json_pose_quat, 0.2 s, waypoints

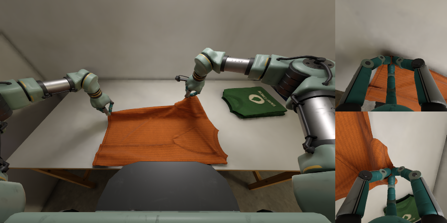R 619 -122 964, 29 12 -95, 79 -59 17, 2, tips 0 -9 144, 8 4 144, -8 5 144. L 563 360 872, 9 0 -100, 86 -50 7, 2, tips 0 10 143, 7 -3 143, -7 -4 143. Base. Head 0 48. Camera 106 1 1391, 67 0 -75, 0 -100 0
{"right": {"position": [0.619, -0.122, 0.964], "rotation": [0.012, 0.876, 0.455, 0.159], "gripper": 0.002, "thumb": [0.000, -0.009, 0.144], "index": [0.008, 0.004, 0.144], "middle": [-0.008, 0.005, 0.144]}, "left": {"position": [0.563, 0.360, 0.872], "rotation": [0.020, 0.864, 0.501, 0.038], "gripper": 0.002, "thumb": [0.000, 0.010, 0.143], "index": [0.007, -0.003, 0.143], "middle": [-0.007, -0.004, 0.143]}, "base": [0.000, 0.000, 0.000], "head": [0.001, 0.836]}

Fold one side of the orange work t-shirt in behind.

{"right": {"position": [0.596, -0.123, 0.972], "rotation": [0.016, 0.883, 0.444, 0.152], "gripper": 0.012, "thumb": [0.000, 0.008, 0.134], "index": [-0.015, -0.008, 0.127], "middle": [0.015, -0.009, 0.126]}, "left": {"position": [0.553, 0.359, 0.876], "rotation": [0.026, 0.864, 0.501, 0.049], "gripper": 0.009, "thumb": [0.000, -0.005, 0.134], "index": [-0.015, 0.008, 0.127], "middle": [0.015, 0.009, 0.126]}, "head": [-0.001, 0.836]}
